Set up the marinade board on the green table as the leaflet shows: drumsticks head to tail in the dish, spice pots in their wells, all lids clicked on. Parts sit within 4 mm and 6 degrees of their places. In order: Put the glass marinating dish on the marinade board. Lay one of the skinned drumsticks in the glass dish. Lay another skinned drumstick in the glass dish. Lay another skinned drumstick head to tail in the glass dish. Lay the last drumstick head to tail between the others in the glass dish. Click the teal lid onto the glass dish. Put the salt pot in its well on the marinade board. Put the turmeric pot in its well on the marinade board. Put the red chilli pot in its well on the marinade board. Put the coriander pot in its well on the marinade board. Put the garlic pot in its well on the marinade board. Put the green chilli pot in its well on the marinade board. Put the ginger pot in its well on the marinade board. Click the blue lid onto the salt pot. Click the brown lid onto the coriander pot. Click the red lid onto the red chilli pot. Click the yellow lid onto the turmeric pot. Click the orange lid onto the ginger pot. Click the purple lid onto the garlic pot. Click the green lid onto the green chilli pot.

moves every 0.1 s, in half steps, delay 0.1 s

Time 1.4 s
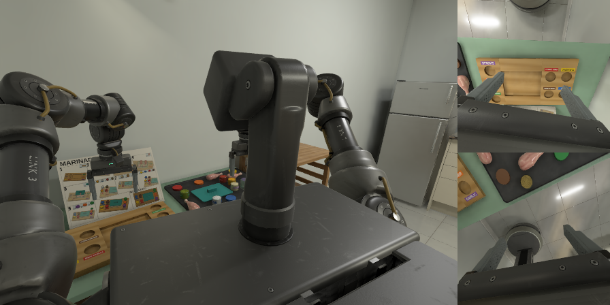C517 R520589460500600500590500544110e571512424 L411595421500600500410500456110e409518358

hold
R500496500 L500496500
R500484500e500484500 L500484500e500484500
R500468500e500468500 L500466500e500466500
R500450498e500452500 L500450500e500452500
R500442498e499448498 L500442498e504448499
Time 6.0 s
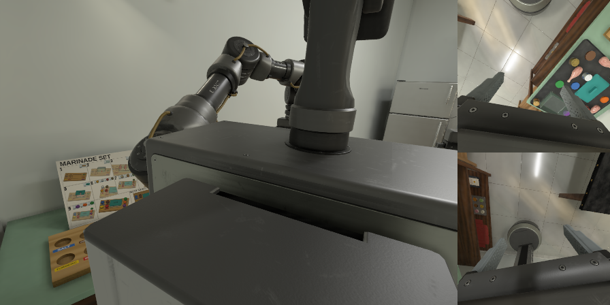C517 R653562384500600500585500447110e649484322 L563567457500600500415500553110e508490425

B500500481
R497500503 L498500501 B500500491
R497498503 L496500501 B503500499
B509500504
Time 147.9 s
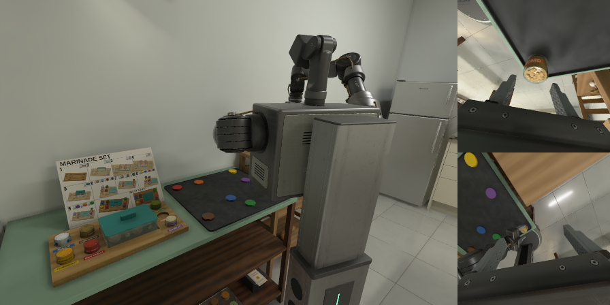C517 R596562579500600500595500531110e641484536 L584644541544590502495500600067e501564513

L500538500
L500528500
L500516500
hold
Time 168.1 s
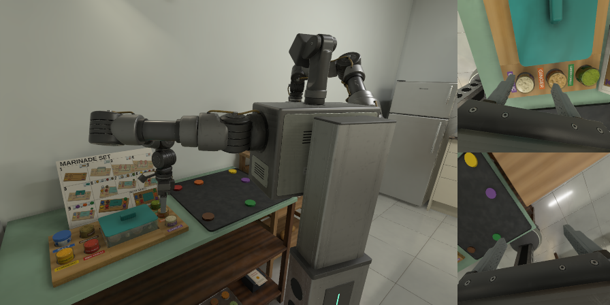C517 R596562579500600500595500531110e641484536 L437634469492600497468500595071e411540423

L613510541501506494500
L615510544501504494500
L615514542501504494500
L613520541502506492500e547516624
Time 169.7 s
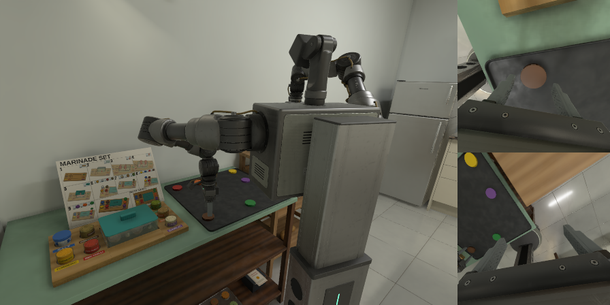C517 R596562579500600500595500531110e641484536 L481649486500600500475500597071e428553474

L499534498
L498528500
L500524500
hold
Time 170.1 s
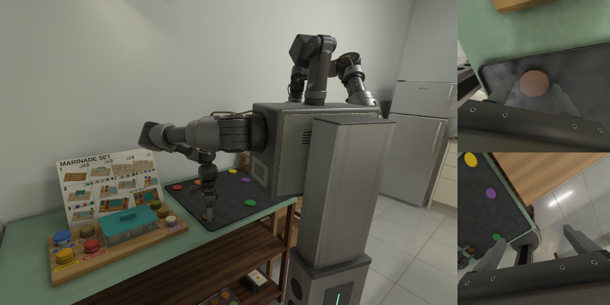C517 R596562579500600500595500531110e641484536 L481655486500600500475500597071e428558473

hold
L500500500
L500500500500500498473
hold
hold
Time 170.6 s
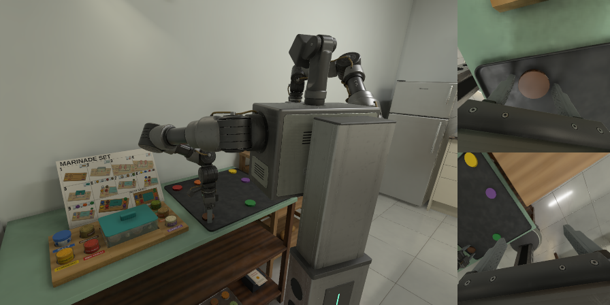C517 R596562579500600500595500531110e641484536 L481657486500600500475500597071e428559473

hold
hold
hold
hold
hold
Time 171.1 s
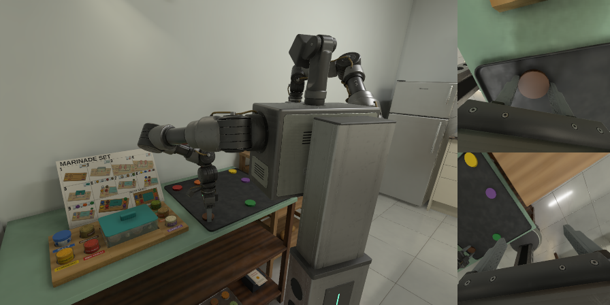C517 R596562579500600500595500531110e641484536 L481657486501600500475500597055e428559472

L497476497
L488452491e489460493
L465430473e468440463
L441430453
L422440438
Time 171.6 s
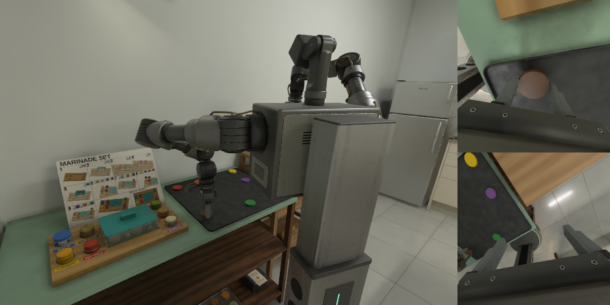C517 R596562580500600500595500531110e641484536 L478649484500600500476500597055e425553470

L412458430
L407472426
L405480426
L404484428
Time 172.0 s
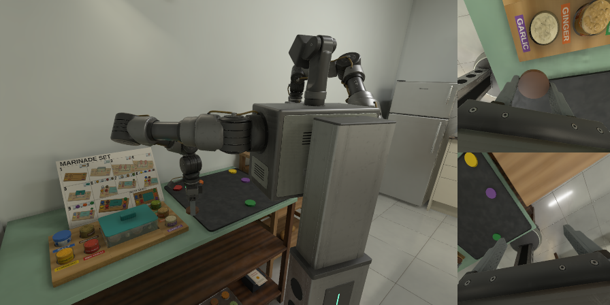C517 R596562579500600500595500531110e641484536 L462640471501600500475500597055e414545444

L403484425
L405486426
L403486425
L402486427
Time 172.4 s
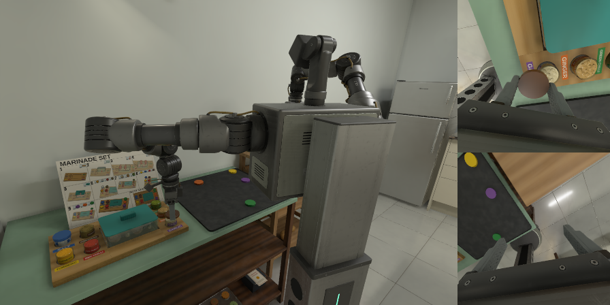C517 R596562579500600500595500531110e641484536 L444637457501600500476500597055e411544412

L402484427
L401484431
L399486433
L398486437e525488436
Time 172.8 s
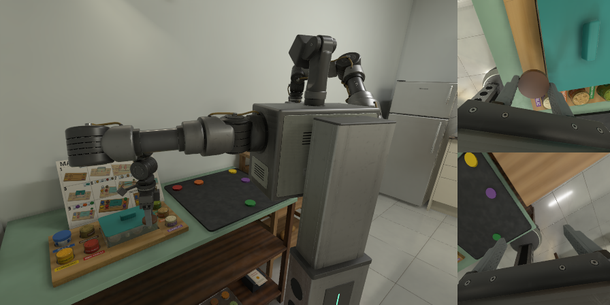C517 R596562579500600500595500531110e641484536 L425634443501600500475500597055e417544387

Re501500502 L395484440e518474457
Re501502502 L390484445e511464478
L389484455e504472499
L386484471e492490515
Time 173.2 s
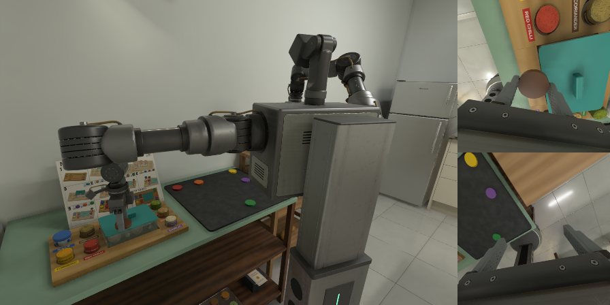C517 R596562579500600500595500531110e641484536 L405631431501600500475500597055e421540378

L383484491e483506537
L387488525
L396492555
L407494581
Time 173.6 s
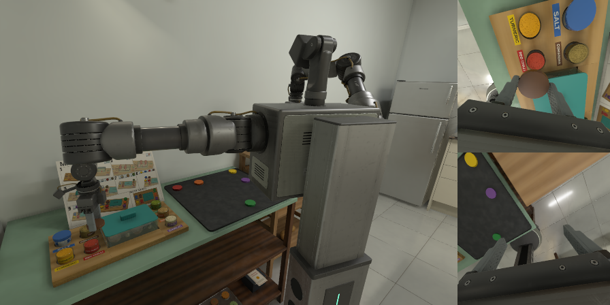C517 R596562579500600500595500531110e641484536 L386628427501600500475500597055e418540384

L419502590
L436528577
L455554559
L476568531
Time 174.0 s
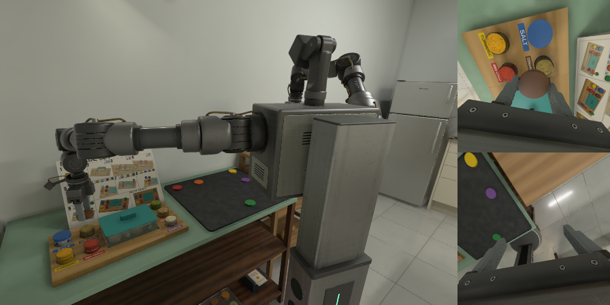C517 R596562579500600500595500531110e641484536 L367629443502600500475500597055e412544406

L490564514
L499542504
hold
hold
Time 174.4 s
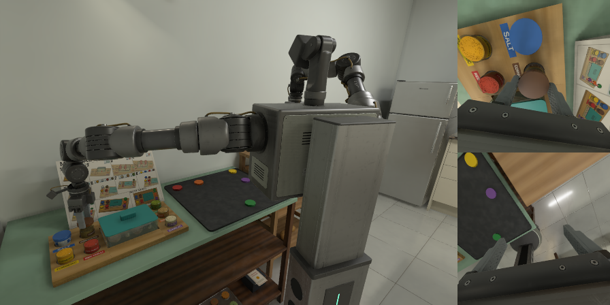C517 R596562579500600500595500531110e641484536 L364641446501600500475500597055e411550416

hold
hold
L500510500500500502500
L500520500500498502500
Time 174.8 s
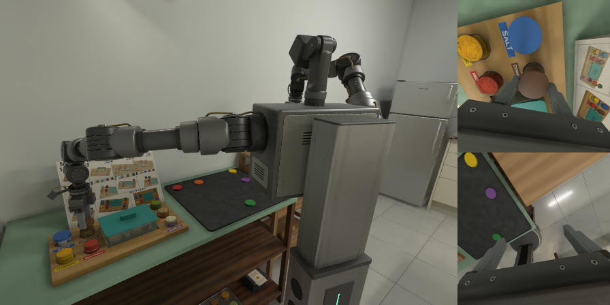C517 R596562579500600500595500531110e641484536 L364641447501600500475500597055e411550416

L502524500500494502500
L501520502500488500500
L500514502500480500500
L500508500500476500500
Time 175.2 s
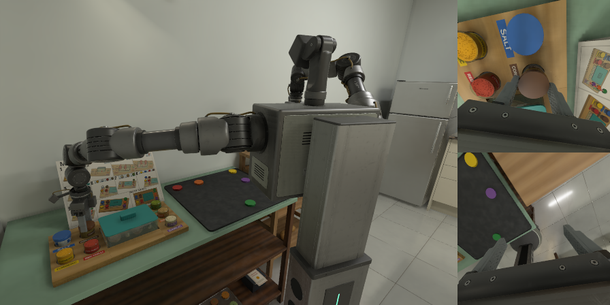C517 R596562579500600500595500531110e641484536 L364645447500600500472500596055e411551416

L500510500502476500500
L502512500502478500500
L502510500500484498500
hold
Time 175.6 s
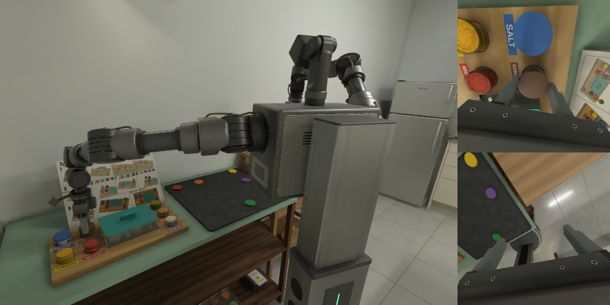C517 R596562579500600500595500531110e641484536 L364646447499600500458500591055e411552416

hold
hold
hold
L500510502
L500516502
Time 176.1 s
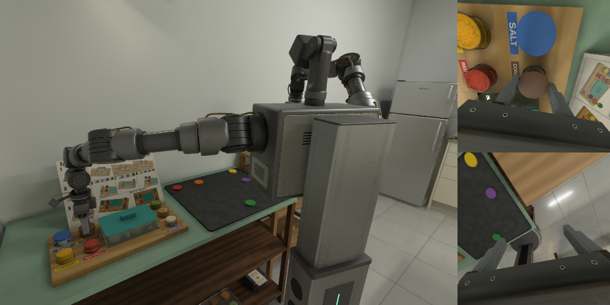C517 R596562579500600500595500531110e641484536 L364646446500600500454500589055e411553417

L501522502
L501530502
L501530502
L501526502
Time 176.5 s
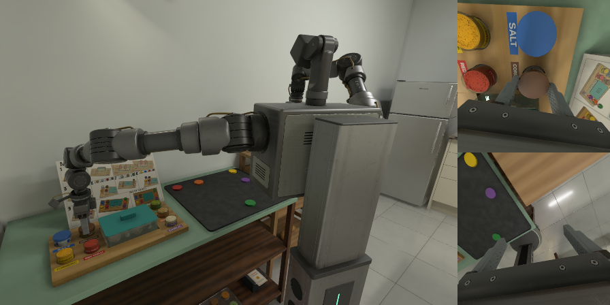C517 R597562579500600500595500531110e641484536 L364647446499600500454500589055e412553418

L501510502
L501492502
L501488502
hold
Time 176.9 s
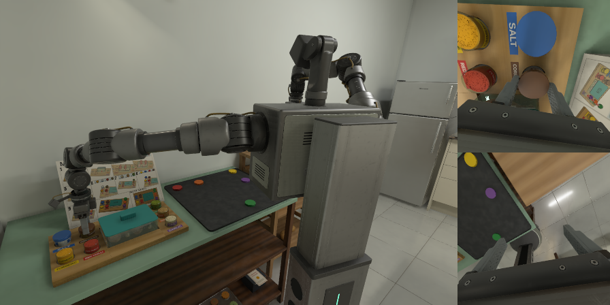C517 R596562579500600500595500531110e641484536 L364647446500600499454500589055e411553417

hold
hold
hold
hold
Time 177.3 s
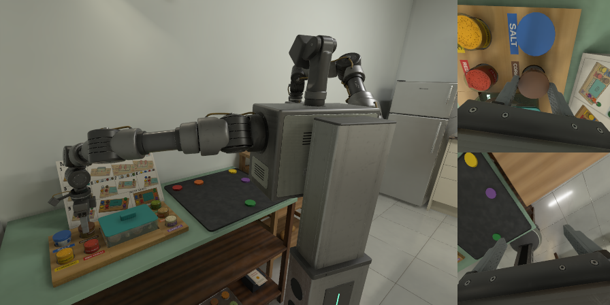C517 R596562579500600500595500531110e641484536 L364645447499600499454500589055e411552417

L501508502
L501514502502500500511
L502512500
hold
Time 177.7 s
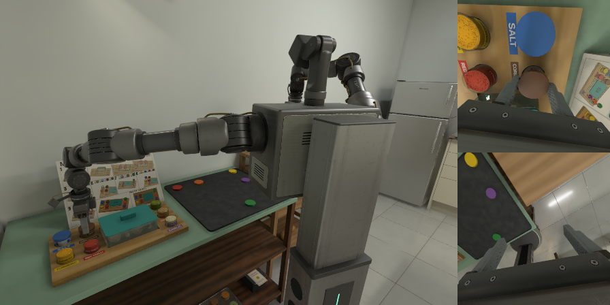C517 R596562579500600500595500531110e641484536 L364647447500600500454500589055e411553417

L500504500
L500496500
L502472500
L506444499
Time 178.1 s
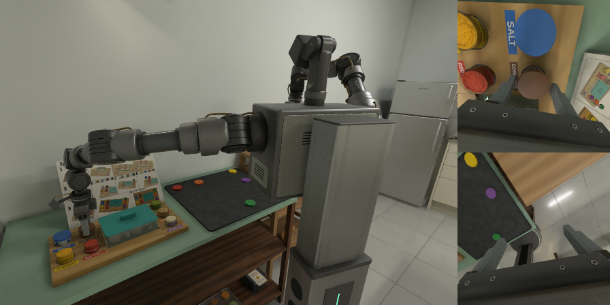C517 R596562579500600500595500531110e641484536 L364648447500600500455500589066e412553417

L533428498498498501500
L565428495497498503500
L596446494497498505500
L611468491497496505505
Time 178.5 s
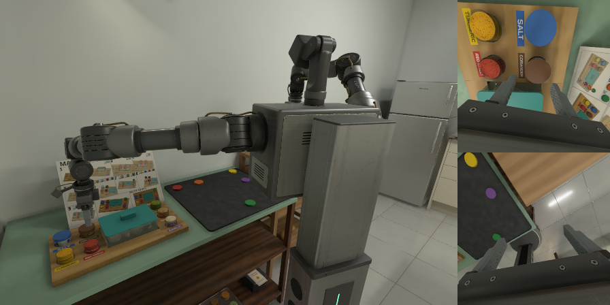C517 R596562579500600500595500531110e641484536 L370636447499600499454500589066e412547408

L619484493497496505500
L621490494497496503500
L620492496497496503500
L621492494497496503500
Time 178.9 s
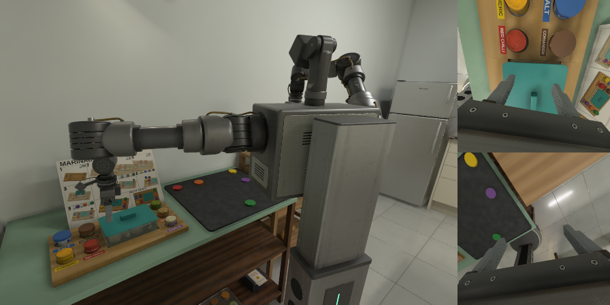C517 R596562579500600500595500531110e641484536 L391631446494600497452500588071e414541395

L621492492497496503500
L617496493497496503500
R500500500 L598502495495496503500
L573510497
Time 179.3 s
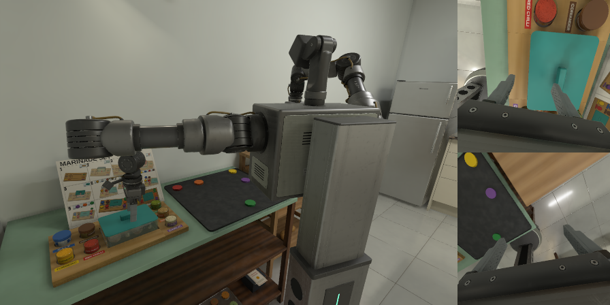C517 R596562579500600500595500531110e641484536 L413629444490599495450499586071e415540392

L539510499498498500500
L517506498
hold
hold
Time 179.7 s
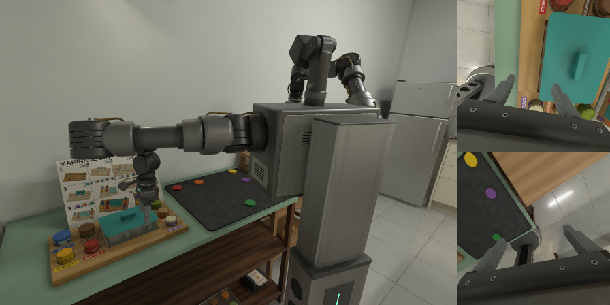C517 R596562579500600500595500531110e641484536 L423630444489599494448500586071e414542395

hold
B500500497
B500500487
B500500472
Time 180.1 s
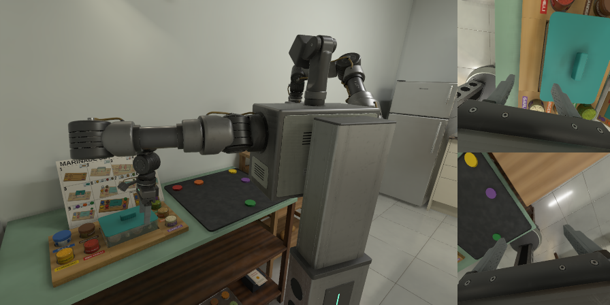C517 R596562579500600500595500531110e641484536 L423630444490599494448500586071e414542395

R504500501 L501498502 B500500457
L503498505 B500500444
R506502499 B500500434
R504500499 B500500427
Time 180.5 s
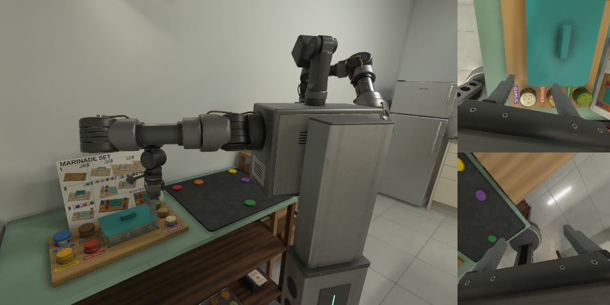C517 R613562576500600500598500520110e653484528 L426631461489599495458500591071e412542413

L502500500 B500500423
R502498499 B500500422
B500500425
B500500431
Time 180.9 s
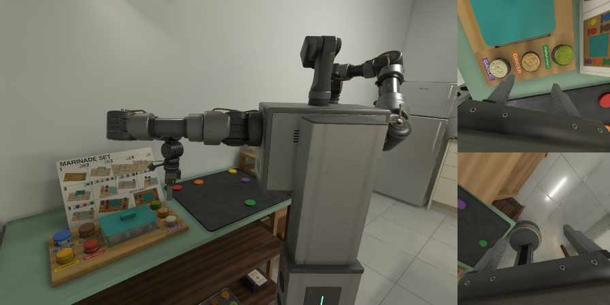C517 R641562566500600500600500502110e674484508 L436631488488599497476500597071e413542448

B500500439
R498500500 B500500451
L497500497 B500500465
R496500501 B500500479
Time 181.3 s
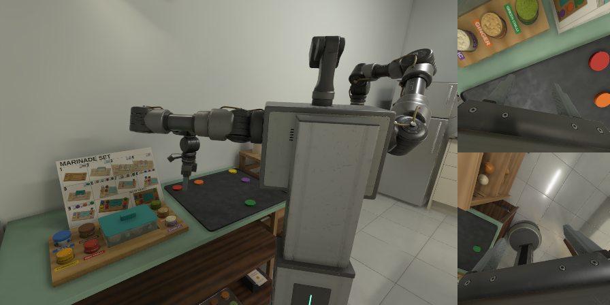C517 R669562549500600500598500481110e687484489 L452630515488599499496500600071e420542476

R496498501
R495498503 L497500497
hold
hold
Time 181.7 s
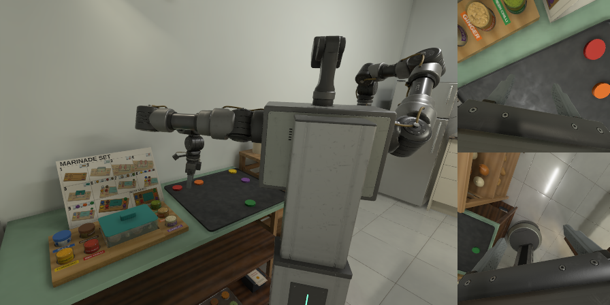C517 R673562545500600500597500478110e689484485 L455630519488599500500500600071e422542481

L502500500
hold
hold
hold
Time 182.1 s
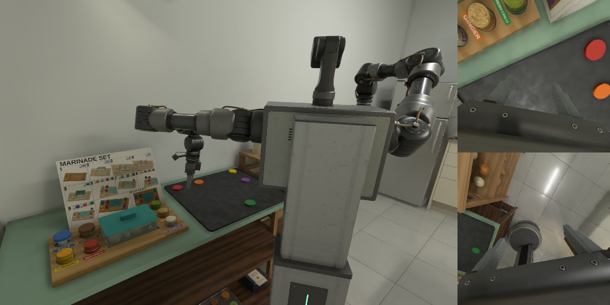C517 R672562545500600500597500478110e689484485 L455630518488599500500500600071e422542481

L487506520
L473510543500498502500
L459516568501498504500
L450520583501496506500
